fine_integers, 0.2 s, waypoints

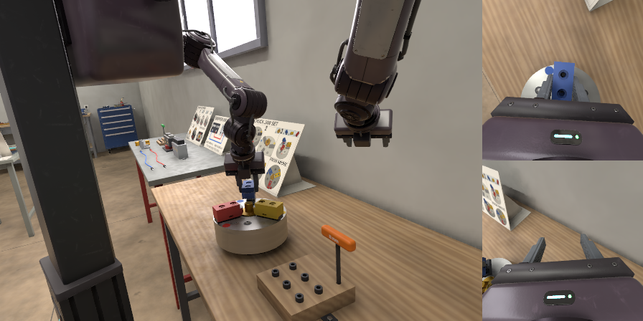R 490 -294 1060, 77 29 -57, 35 -94 0, 70. L 370 14 917, 31 28 -91, 67 -74 -1, 36. Base. Camera -198 -628 1232, 63 73 -26, 74 -67 -10
48960,-29446,106021,-26070,-4682,-13609,6994,36989,1435,91747,-27296,-10445,-5953,3592,0,0,0

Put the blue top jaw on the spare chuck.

48937,-29442,106038,-26070,-4687,-13615,6994,37031,1413,91380,-27289,-10437,-5971,0,10,-3,0
